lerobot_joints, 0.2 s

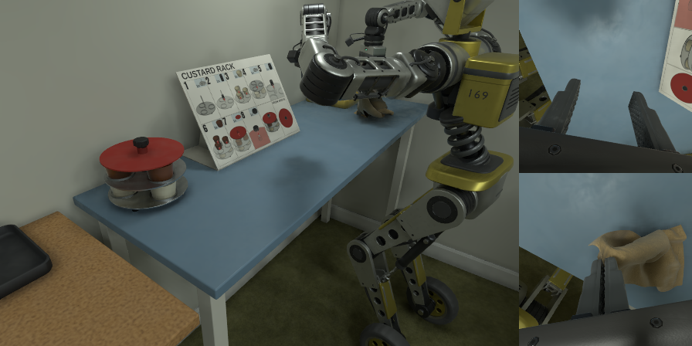R joints 121 30 -104 115 -64 82 23, 347 -73 178, 0 0 -100, 84 -54 0, 2. L joints 134 85 -107 130 -66 99 -52, 297 298 202, 6 -17 -98, 98 -16 9, 53. Torso joints 351. Base. Camera -348 1077 463, 66 -59 -46, -66 -75 0
{"right_j1.pos": 121.3, "right_j2.pos": 29.6, "right_j3.pos": -103.5, "right_j4.pos": 115.1, "right_j5.pos": -64.1, "right_j6.pos": 81.6, "right_j7.pos": 22.8, "right_grip.pos": 2, "left_j1.pos": 133.9, "left_j2.pos": 85.4, "left_j3.pos": -106.8, "left_j4.pos": 129.5, "left_j5.pos": -65.7, "left_j6.pos": 98.8, "left_j7.pos": -51.6, "left_grip.pos": 49, "t1.pos": 351.2, "forward.pos": 0.0, "left.pos": 0.0, "turn_left.pos": 0.0}

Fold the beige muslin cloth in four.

{"right_j1.pos": 119.8, "right_j2.pos": 26.2, "right_j3.pos": -103.8, "right_j4.pos": 115.9, "right_j5.pos": -65.5, "right_j6.pos": 79.0, "right_j7.pos": 26.7, "right_grip.pos": 4, "left_j1.pos": 133.9, "left_j2.pos": 85.5, "left_j3.pos": -106.8, "left_j4.pos": 129.5, "left_j5.pos": -65.7, "left_j6.pos": 98.8, "left_j7.pos": -51.6, "left_grip.pos": 49, "t1.pos": 351.2, "forward.pos": 0.2, "left.pos": 0.0, "turn_left.pos": 0.0}
